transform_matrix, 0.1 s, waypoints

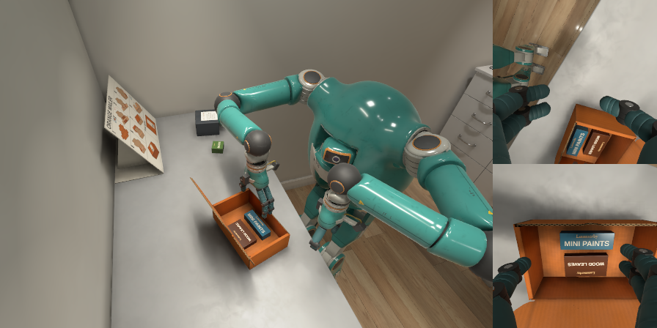R 438 -30 123, 0 0 -100, -4 100 0, 109, tips 0 -63 146, 12 63 147, -12 63 147. L 370 205 149, -1 0 -100, 97 25 -1, 56, tips 0 37 135, 12 -36 136, -12 -36 135. Base. Camera 803 448 831, -42 -61 -68, -83 56 2
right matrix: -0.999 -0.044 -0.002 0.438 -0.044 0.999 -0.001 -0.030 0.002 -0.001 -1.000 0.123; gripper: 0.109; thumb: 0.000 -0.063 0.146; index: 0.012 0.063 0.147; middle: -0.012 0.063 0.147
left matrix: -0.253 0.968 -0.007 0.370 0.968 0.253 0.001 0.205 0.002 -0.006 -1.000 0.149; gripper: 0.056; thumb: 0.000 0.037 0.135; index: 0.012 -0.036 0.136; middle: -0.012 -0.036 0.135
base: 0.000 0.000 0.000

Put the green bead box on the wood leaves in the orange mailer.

right matrix: -0.963 -0.270 -0.006 0.426 -0.270 0.963 -0.001 -0.140 0.006 0.001 -1.000 0.122; gripper: 0.085; thumb: 0.000 -0.054 0.146; index: 0.012 0.046 0.147; middle: -0.012 0.047 0.147
left matrix: -0.252 0.968 -0.006 0.369 0.968 0.252 0.002 0.203 0.004 -0.006 -1.000 0.149; index: 0.012 -0.036 0.135; middle: -0.012 -0.036 0.136
